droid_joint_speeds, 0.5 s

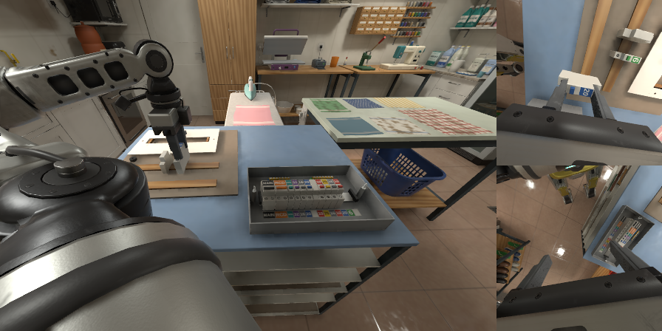R joints 159 17 -106 85 -26 104 -114, 279 -42 443, 0 0 -100, 0 100 0, 110. L joints 77 118 -63 124 104 -99 -30, 213 470 175, 0 1 -100, 63 78 0, 43. Torso joints 452. Base. Head 48 39. Camera 97 64 426, 52 58 -63, 74 -67 0

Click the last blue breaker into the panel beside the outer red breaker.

[0.00, 0.00, 0.00, 0.00, 0.00, 0.00, 0.00, 0.00, -0.15, -0.91, 0.32, -0.01, -0.10, -0.22, 0.87, 0.69, 0.000, 0.000, 0.000, 0.000, 0.00, 0.00]
